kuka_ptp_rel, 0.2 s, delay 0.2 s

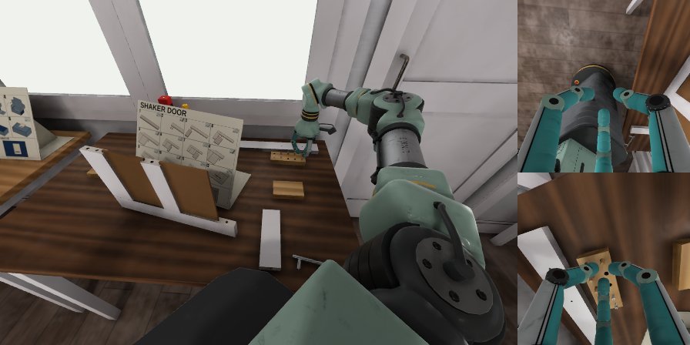R joints 101 69 -113 61 -110 97 53, 469 -621 66, 0 0 -100, 3 100 0, 17, tips 0 -17 147, 14 8 147, -14 8 147. L joints 128 51 -92 110 -109 136 3, 382 257 338, 0 1 -100, 99 -17 0, 32, tips 0 24 146, 21 -12 146, -20 -11 146. Torso joints 280. Base. Head -40 42. Camera 89 -56 542, 56 -48 -67, -65 -76 0

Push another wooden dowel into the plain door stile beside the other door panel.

R: PTP_REL {A1 -1.85, A2 -0.23, A3 0.45, A4 -0.59, A5 0.97, A6 -1.58, A7 -0.23}
L: GRIP(31.9)
